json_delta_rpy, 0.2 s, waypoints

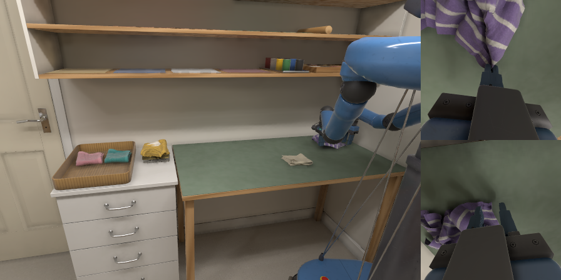R 698 -155 36, 2 1 -100, -94 -33 -2, 34. L 631 49 41, 6 -4 -100, -97 -25 -5, 2. Base. Camera -848 753 620, 93 2 -36, 3 -100 2

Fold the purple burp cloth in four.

{"right": {"position": {"x": -3.2, "y": 1.6, "z": -9.0}, "rotation": {"roll": -0.3, "pitch": 0.9, "yaw": -1.7}, "grip": 0.32}, "left": {"grip": 0.00}, "base": {"forward": 0.1, "left": 0.1, "turn_left": 0.0}}
